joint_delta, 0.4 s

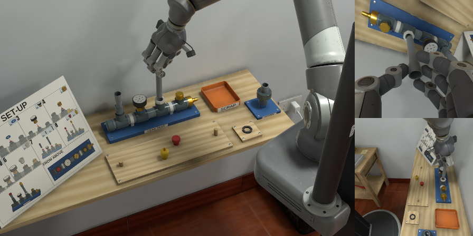R joints 35 46 47 97 -50 42 -78, 712 37 235, 28 16 -95, -10 99 14, 21, tips 0 -21 175, 30 12 176, 0 23 179, -30 11 175. Torso joints 875. Base. Camera -484 941 1395, 56 -46 -68, -64 -77 -1

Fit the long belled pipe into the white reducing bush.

R498501496505498488508485t500509496i500501500m500483494r500500500 B500500500
